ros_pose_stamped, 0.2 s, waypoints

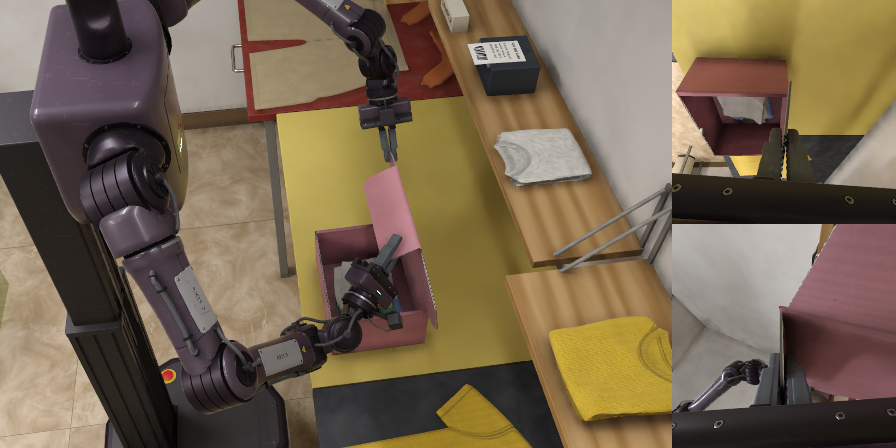R 511 -90 299, 63 70 33, 47 -1 -88, 5. L 555 188 264, 8 -50 -86, 100 -1 9, 5. Base. Camera 272 -982 1397, 9 65 -75, 99 -14 -1
right_pose: {position: {x: 0.5115, y: -0.0899, z: 0.2988}, orientation: {x: -0.567, y: 0.105, z: -0.425, w: 0.697}}
right_gripper: {position: 0.0050}
left_pose: {position: {x: 0.5552, y: 0.1881, z: 0.2636}, orientation: {x: 0.693, y: 0.672, z: -0.151, w: 0.213}}
left_gripper: {position: 0.0048}
base: {forward: 0.0000, left: 0.0000, turn_left: 0.000}

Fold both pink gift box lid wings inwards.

right_pose: {position: {x: 0.5152, y: -0.0897, z: 0.2931}, orientation: {x: -0.539, y: 0.063, z: -0.459, w: 0.703}}
right_gripper: {position: 0.0072}
left_pose: {position: {x: 0.5553, y: 0.1879, z: 0.2635}, orientation: {x: 0.693, y: 0.672, z: -0.151, w: 0.213}}
left_gripper: {position: 0.0074}
base: {forward: 0.0000, left: -0.0001, turn_left: 0.000}
